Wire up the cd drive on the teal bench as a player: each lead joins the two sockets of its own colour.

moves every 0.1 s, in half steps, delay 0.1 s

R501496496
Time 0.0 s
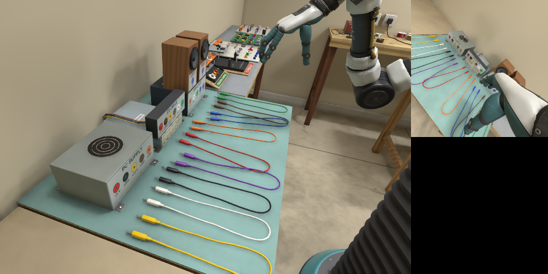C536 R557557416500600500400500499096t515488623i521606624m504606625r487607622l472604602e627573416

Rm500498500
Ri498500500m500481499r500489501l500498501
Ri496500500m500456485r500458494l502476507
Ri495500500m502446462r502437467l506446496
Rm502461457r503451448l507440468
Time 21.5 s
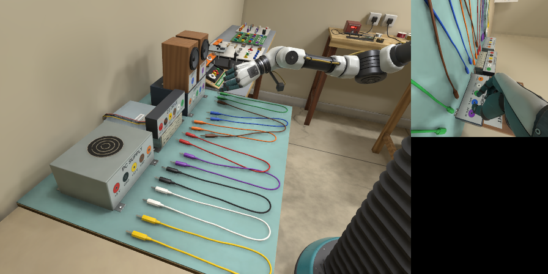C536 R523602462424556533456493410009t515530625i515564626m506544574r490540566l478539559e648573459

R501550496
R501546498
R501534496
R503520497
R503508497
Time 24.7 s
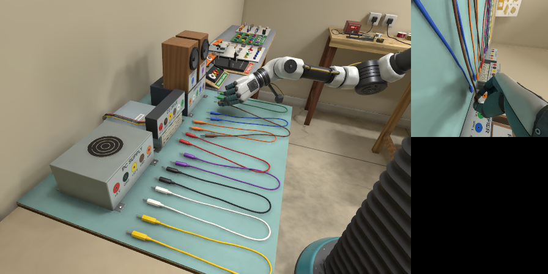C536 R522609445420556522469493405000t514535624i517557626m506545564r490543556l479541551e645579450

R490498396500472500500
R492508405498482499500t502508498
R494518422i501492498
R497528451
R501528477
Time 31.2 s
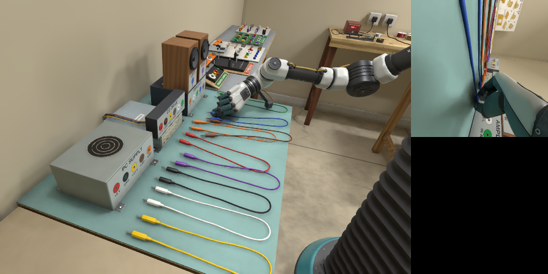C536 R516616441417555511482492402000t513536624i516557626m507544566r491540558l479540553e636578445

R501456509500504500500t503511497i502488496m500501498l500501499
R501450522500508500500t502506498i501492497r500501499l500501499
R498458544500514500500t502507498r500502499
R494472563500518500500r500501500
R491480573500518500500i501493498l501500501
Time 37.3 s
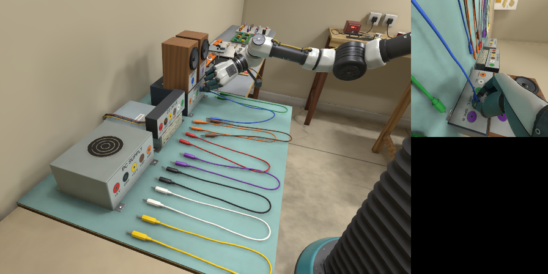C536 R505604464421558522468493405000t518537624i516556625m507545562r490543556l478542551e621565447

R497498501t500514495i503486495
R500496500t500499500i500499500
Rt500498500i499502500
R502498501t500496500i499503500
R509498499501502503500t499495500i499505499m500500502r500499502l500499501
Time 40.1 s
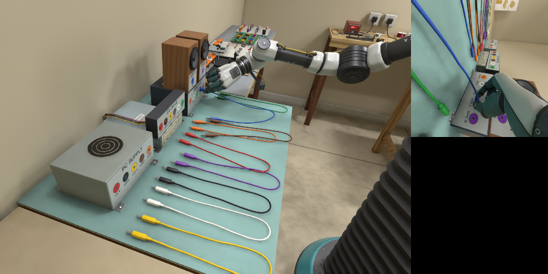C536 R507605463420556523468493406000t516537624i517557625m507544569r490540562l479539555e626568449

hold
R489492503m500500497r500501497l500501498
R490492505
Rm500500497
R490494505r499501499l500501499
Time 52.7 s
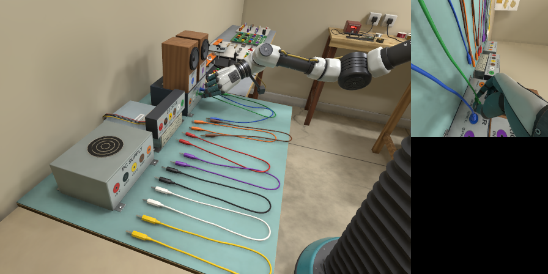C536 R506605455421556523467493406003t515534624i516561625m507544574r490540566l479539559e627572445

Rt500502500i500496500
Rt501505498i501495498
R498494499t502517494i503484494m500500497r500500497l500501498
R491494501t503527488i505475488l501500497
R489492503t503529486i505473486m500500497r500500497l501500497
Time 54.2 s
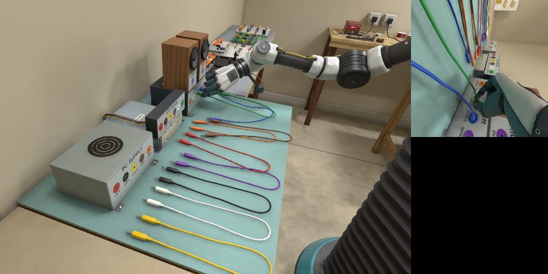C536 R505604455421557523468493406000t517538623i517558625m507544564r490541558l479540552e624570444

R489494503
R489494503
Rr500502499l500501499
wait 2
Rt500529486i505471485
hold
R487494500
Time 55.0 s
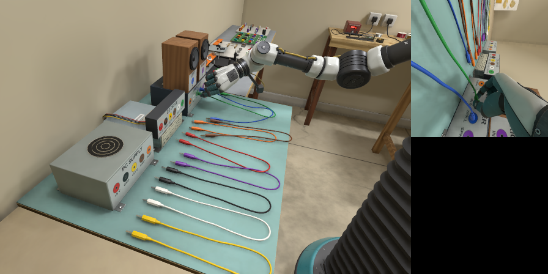C536 R505604455421557523468493406000t517538623i517558625m507545562r490543556l478542551e624570444

R486494497
R487492500
R488490504501500503500
R489492507
R491496509
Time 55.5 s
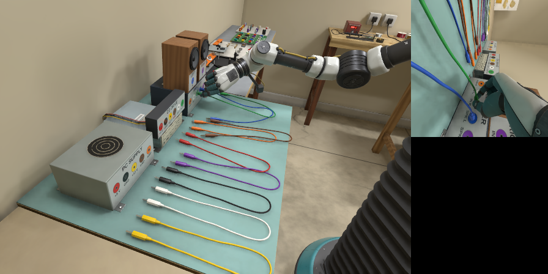C536 R505604455421557522468493406000t517538623i517557625m507545562r490543556l478542551e624570444

R490500505
R487500502
R486496497
R486492497t503530485
R487490500
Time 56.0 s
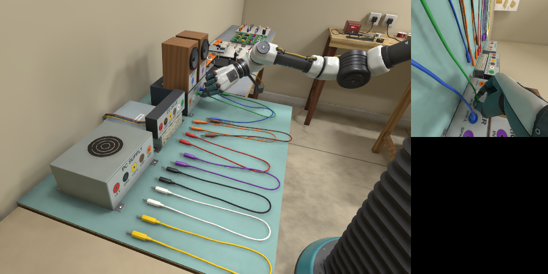C536 R505604455421556523468493406000t517538623i517557625m507545562r490543556l478542551e624570444

R488490504
R489494507
R491498508
R490502505
R489502501
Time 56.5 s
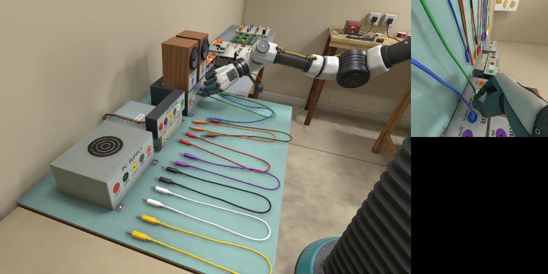C536 R504604456420556522468493405000t519539623i516557625m507545562r490543556l478542551e624570444

R489500501t499529486
R489498501t501530485
R489496501
hold
hold
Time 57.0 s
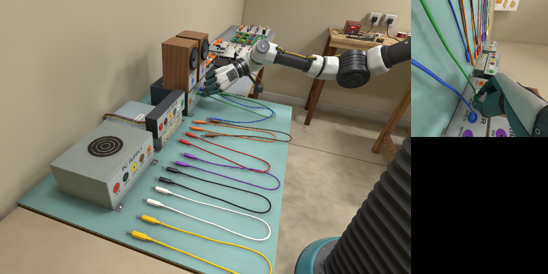C536 R504604456420556523468493405000t519538623i516557624m507545562r490543556l478542551e624570444

R496496501t500516494i503485494
R500496500t499500500i500499500
R500496500t500498500i499502500
R502496501
R507498498503500505500
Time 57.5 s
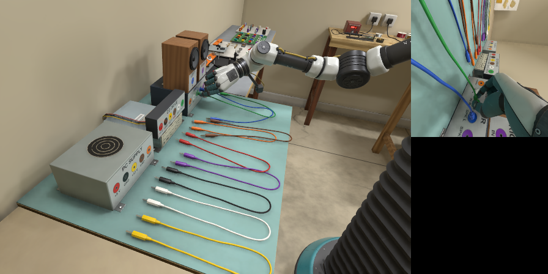C536 R504604456420556523468493406002t519536624i516560625m507545562r490543556l478542551e625571445

R513498494504500508500
R518500491503500509500
R520498490504500512500
R518498489503500509500
R515498492502500507500
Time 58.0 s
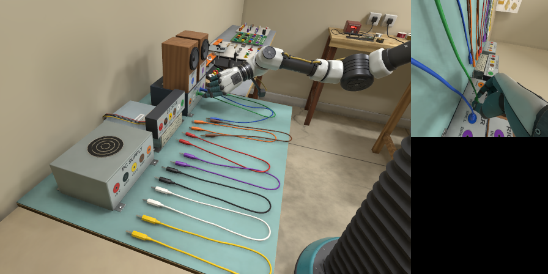C536 R507605455416549524468493405002t519536624i516560625m507545562r490543556l478542551e630573446

Rt500499500i501499500m500500501
R505498497501500503500t498498500i500499500m500500502r500499502l500499501
Rt497497501i499501501m500498507r500498506l501498505
R503496497m500499504r500499504l500498504
Rm499499507r500497504l501498506
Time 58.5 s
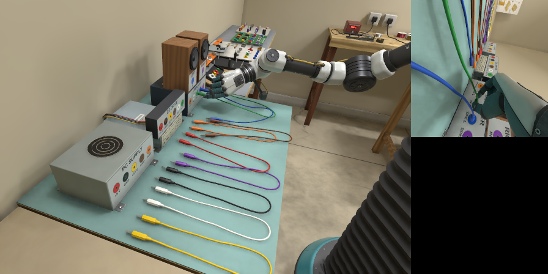C536 R508605454415547525468493405004t517533624i515561625m507544567r490541560l478540554e633575447

Rt499499500r500498504
Rm500500505l501500504
hold
Rt500505500i501494500m500500502r500501502l500500501
hold
Ri501493500
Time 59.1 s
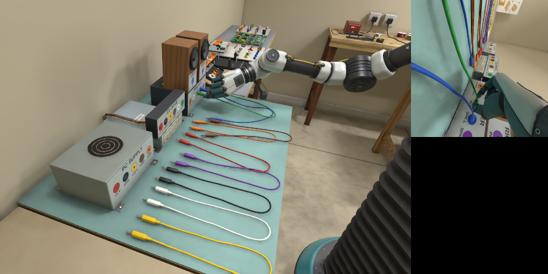C536 R509605454415547525468493405003t515533624i516560626m507543574r490540565l479539559e633575447

Rt499504500
Rt500504499i501494498
Rt501510496i502488495m500500497r500500498l500500498
Rt502516493i503483492r500500497l501500497
Rt502517493m500500497r500500497
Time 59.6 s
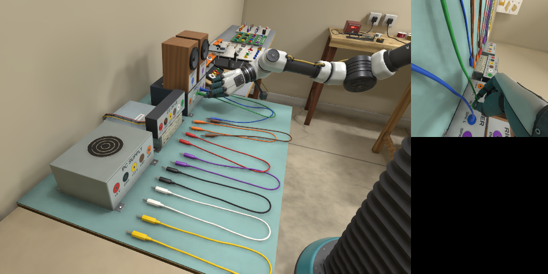C536 R509605454415547525468493405000t515537624i516554626m506543573r490540565l478539559e633575447

Rt501515495i503485494m500500497r500500497l501501497
Rt501509498i502490497m500500497r500500497
Rt501507498i501492497m500500497r500500497l500500498
Ri500491497m500500497r500500497l500500498
Rm500500497l500501498
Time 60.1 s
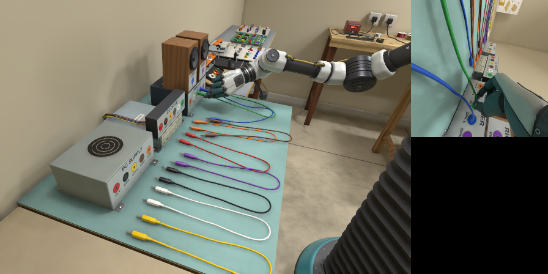C536 R509605454415547525469493405000t515537624i517554626m506543568r490540560l479540555e633575447

R501496498m500500497r500501498l500501498
hold
Rm500501498r500501499l500501499
Rt501510497i502489496r500501499l500501499
R500496500t501513496i502486495m500501499
R493496502t502515495i503484494r499501499
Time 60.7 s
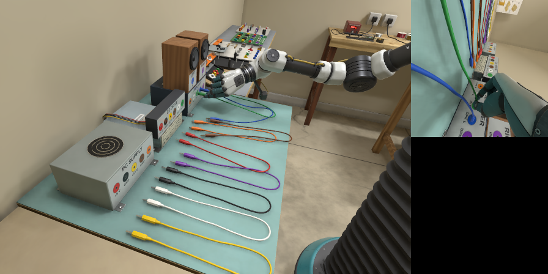C536 R509605454415547525469493405000t515537624i516554626m506545564r490541557l478541552e633575447

R488494504t502517494i503483493r499501499
R481494506t502516494i503484493
R477496507t500510497i501490496m500500501r500501500
Rt499508498i501493498m500499502r500500502l501499502
R480496508t499508498m500499503r500499503l501499503
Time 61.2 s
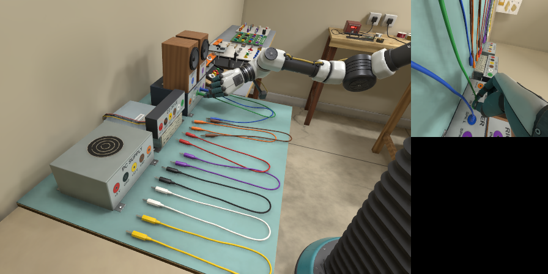C536 R508604454415547524469493405000t517537624i516554626m506545564r490543557l478542551e631574446

hold
Rm500500503r500499502l500499502
R485498506
hold
R486498504t499506499i501493498
R492496504t500502499i500498499
R497496501t500499500i500501500m500500499
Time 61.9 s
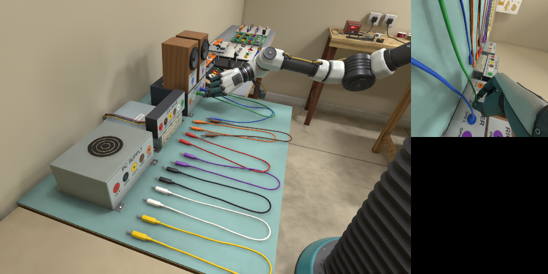C536 R507604454415547524469493405000t516537625i516554626m506544568r490541560l478540555e630574446

R498496499t500497500i500503500
R498494499t500495500i500505500
R503484497t499491500i499509499m500500502r500500502l500500502
R511470493i499509499m500500505l501499502
R519464481499494497500t499498500i499504499m500500505r500500502l501499503
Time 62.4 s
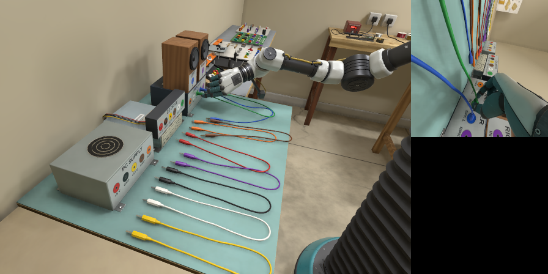C536 R507604455415547525468493405006t516531624i516561626m506544568r490541561l478540556e631574447

R523466470498488493500t499502500i499500500m500499503r500500502
R522478453499482491500i500498500m500500502r500500502
R520490439497476489500r500500502l500500501
R521498431497478489500r500500502
R521500431497482491500
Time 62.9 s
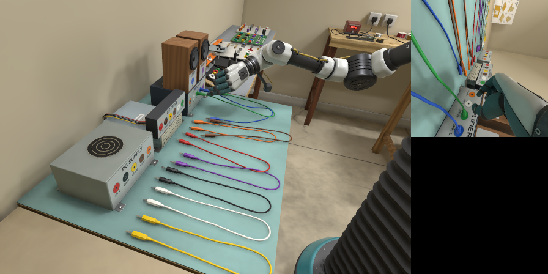C536 R512598445416552514479493402009t515530625i515564625m506544574r490541564l479539559e634574449

R519502443r500499501
R515500461
R509498478
R504496489l500500501
R501496496
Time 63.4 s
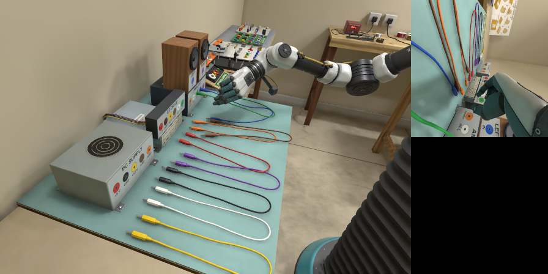C536 R516599433417556507487493401009t515530625i516564625m506544574r490540566l478539559e636577446

hold
hold
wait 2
R503508499500498500500
R503522499
R503536499500496500500
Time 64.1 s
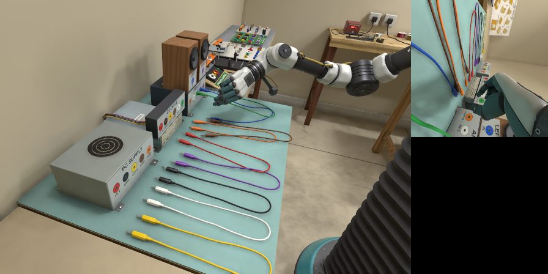C536 R516600433417556507487493401009t515530625i516564625m506544574r490540566l478539560e636578445

R503546499502496501500
R503552497502496501500
R503548497
R503534499
R503522499
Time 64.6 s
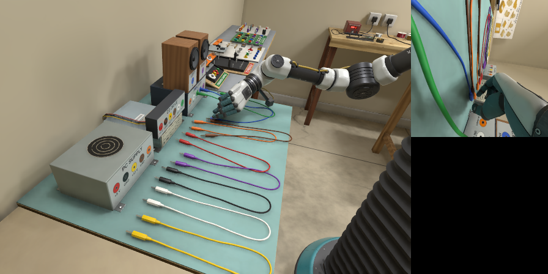C536 R516612433417556505490494401009t515530625i516564625m506544574r490540566l478539560e635579442

R504516499i500497500
hold
Ri501494499
hold
Ri501493499
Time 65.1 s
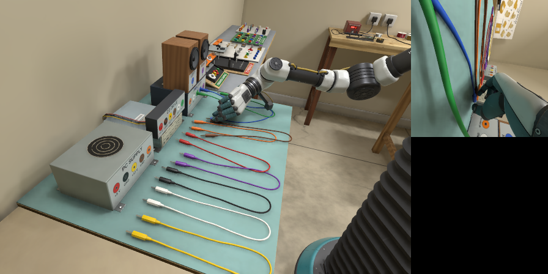C536 R516614432416555504490493401011t515530625i514567626m506544574r490540566l478539560e634579442

Ri501492499
R503506503i501492498
R503498505i501491498
R503496505
R503500503i501492498
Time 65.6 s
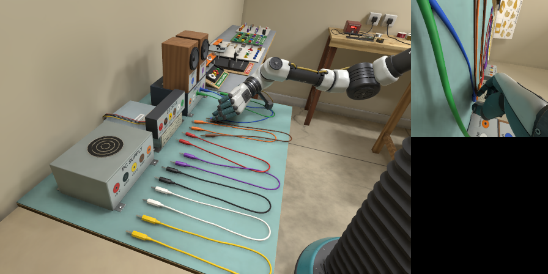C536 R516613432417555504490493401009t515530625i515565626m506544574r490540566l478539560e634579442

R504508501i501494498
R504516501i501496499
R504518499i500499500
hold
Ri501500500
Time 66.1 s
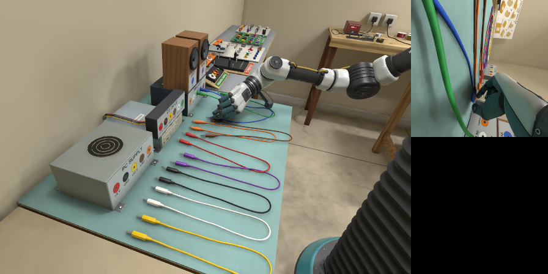C536 R516613433416554504490493401007t515530625i516560625m506544574r490540566l478539560e634579442

Ri500501500
hold
R503510499i500501501
R503496499i500502501
R503492497
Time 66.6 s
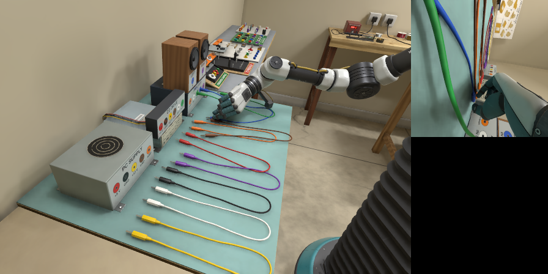C536 R516613433416555504490493401008t515530625i515562625m506544574r490540566l478539560e634579442

R502494494501500498500
R503504492i500501500
R502514494
R503518497
hold
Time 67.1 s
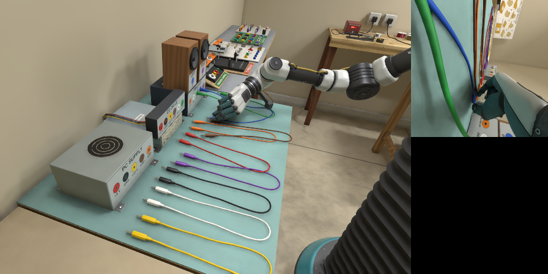C536 R516614432417555504490493401009t515530625i515565626m506544574r490540566l478539560e634579442

Ri501497499
Ri501496499
Ri501495499
R504510501502500494500
R504510501501500490500i501494499
R502510501501500485500i501493499
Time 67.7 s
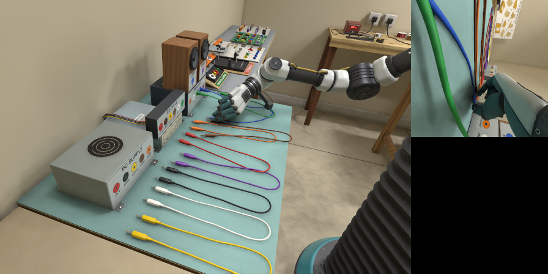C536 R516614432417556504490492401010t515530625i515566626m506544574r490540566l478539560e634579442

R501510503501500484500
R503510503500500487500i501493499
Ri501493499
Ri501492499
R504512501503500497500
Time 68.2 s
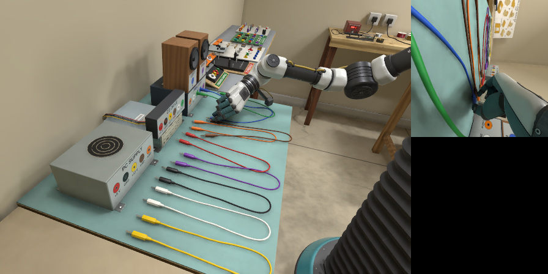C536 R515614432421562503490492401009t515530625i515565626m506544574r490540566l478539560e631578441

hold
Ri501492498
hold
R503508503
R503498503i501493498
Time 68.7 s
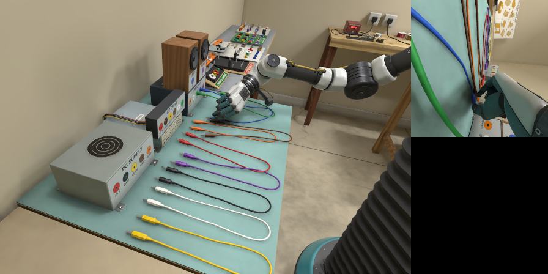C536 R515614432421562503490492401008t515530625i515563626m506544574r490540566l478539560e631578441

R502490501
Ri501495498
R503494499
Ri500500499
Ri500502501
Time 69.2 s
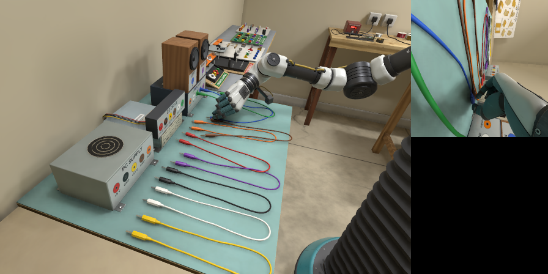C536 R515613432422563504490493401006t515530625i516557624m506544574r490540566l478539560e631578441

Ri500503501
Ri499504502
Ri499504501
hold
hold
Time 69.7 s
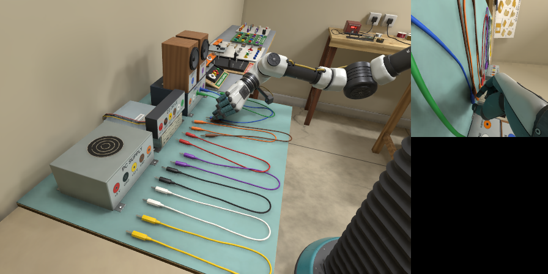C536 R515613432422563504490493401008t515530625i515562625m506544574r490540566l478539560e632578441

hold
hold
R502500501499500502500
R503506503501500504500
R504506508500500506500
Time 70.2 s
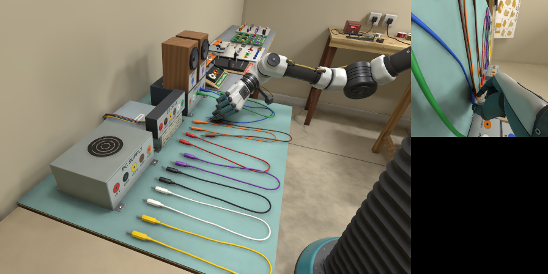C536 R515613432422562503490493401008t515530625i515563625m506544574r490540566l478539560e632578441

R505502510502500507500
R504504508502500507500
R503506503
R503512499501502504500i500497500
R501516496501502504500
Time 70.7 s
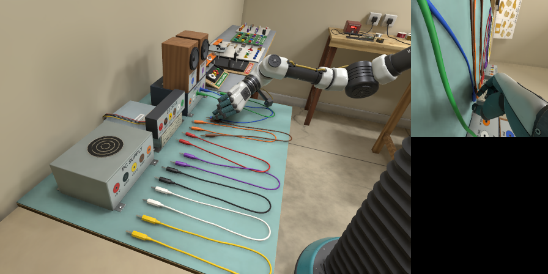C536 R516613434418557503491493401009t515530625i515566626m506544574r490540566l478539560e633578443

R503516497i501495499
hold
Ri501494499
hold
R502512501i501493498
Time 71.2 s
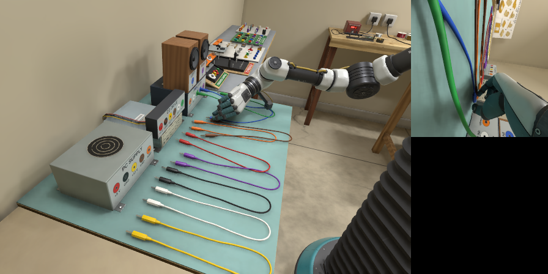C536 R516614433416555504490492401010t515530625i515566626m506544574r490540566l478539560e634579442

R502504501
R503498499i501493498
R503498503i501493498
R503498509
R504500514
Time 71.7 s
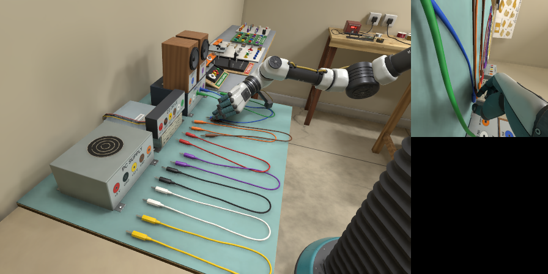C536 R515613434417555504490492401008t515530625i515562625m506544574r490540566l478539560e634579443

R504502514
Ri500500501
Ri500501501
R501498492i500502501
R498500487i500502501
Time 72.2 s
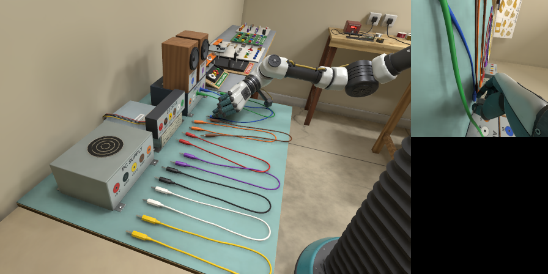C536 R516613436417556504490492401007t515530625i516560625m506544574r490540566l478539560e634578444

R497502491i500502501
R499504496i499502500
R501506498
R503506499i499502500
R503502499i500502500
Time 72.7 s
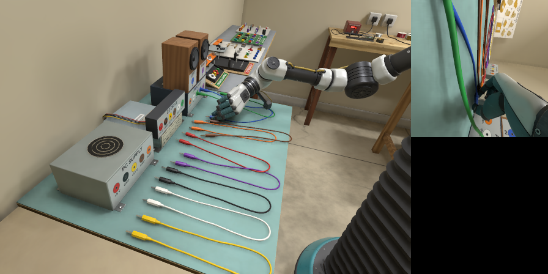C536 R515615435417556504490492401008t514530624i515562625m506544574r490540566l478539560e633578442

R503502497
hold
hold
hold
Rt501505500i500497501
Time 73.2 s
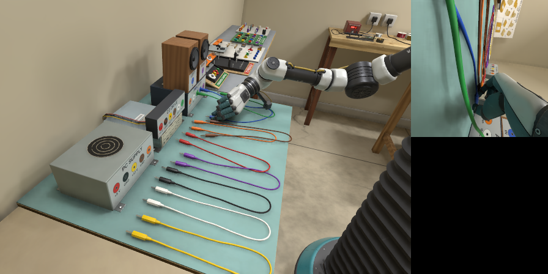C536 R515615435417556504490492401008t514530624i515563625m506544574r490540566l478539560e633578442

hold
Rt501506500i501495500
Rt501506500i501493500
Rt502506500i501495500
Rt503505498i501494498l501501499
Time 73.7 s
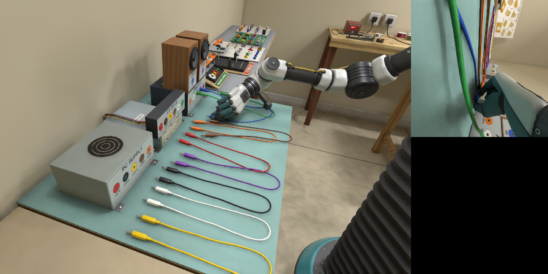C536 R515616435417556504490493401001t513535625i516558627m506544574r490540566l478539560e633578442

Rt503511496i502489495m500500498r500501498l501501498
Rt504516494i503484493m500500497r500500497l501500497
Rt503516494m500500497r500500497l501500497
Rt503516494i502484494m500500497r500500497
Ri502484494m500500497r500500497l501500498
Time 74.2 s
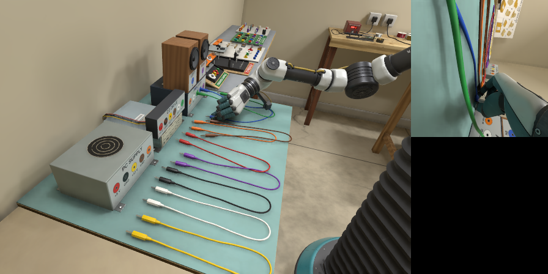C536 R515615434417556504490492401000t514537624i516557626m506544571r490540563l479539556e633578442

Rt503515495i503485494m500500497r500500497l500500498
Rm500500497r500500497l500500498
Ri503484494m500500497r500501497l500500498
R503496499t503516495m500500497l500501498
R503482499m500500497r500501498l500501498
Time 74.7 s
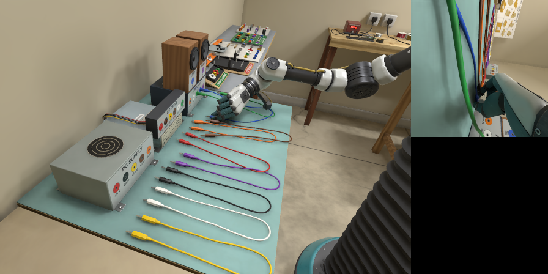C536 R515615434417556504490492401000t513536624i517557625m507544566r490540559l479540553e633578442

R504460501m500500497
R509434509502506501500t503513496i501487496m500501498r499501499l500501499
R518426521500514500500t502508498i500492498r499501499
R530432537500522500500t503507498i501493498r500502499
R539450553500530500500m500500501
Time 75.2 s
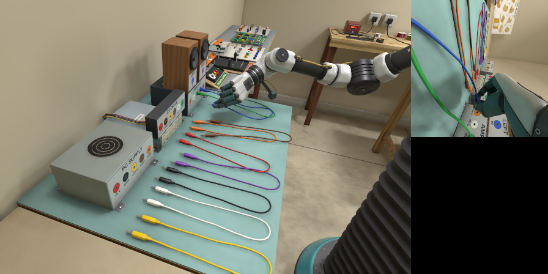C536 R517603438418556510483493402000t513536625i516557626m507545563r490542557l478541551e637577447

R547470562500536500500i501492497r500501500
R548486564499538502500t501510497i501491497
R549496567501538503500t501511496i502490496
R549504567502536501500t501513496i502488496
R548518564500532500500t501514495i502487495m500500499
